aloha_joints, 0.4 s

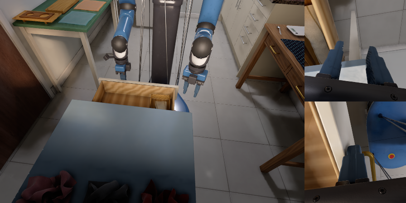R joints -4 -28 116 0 -84 -86, 268 -203 78, 6 0 -100, -100 0 -6, 0. L joints -11 -6 116 -2 -105 -9, 404 158 175, 9 1 -100, 33 94 4, 40. Torso joints 705. Base. Camera 956 28 727, -65 -6 -76, -12 99 3
[-0.193, -0.103, 2.019, -0.028, -1.829, -0.157, 0.42, -0.071, -0.495, 2.022, -0.005, -1.468, -1.497, 0.00, 0.705, 0.000, 0.000, 0.000]

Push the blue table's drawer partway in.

[-0.192, -0.100, 2.015, -0.027, -1.829, -0.158, 0.42, -0.064, -0.397, 1.961, -0.006, -1.493, -1.505, 0.04, 0.705, 0.000, 0.000, 0.000]
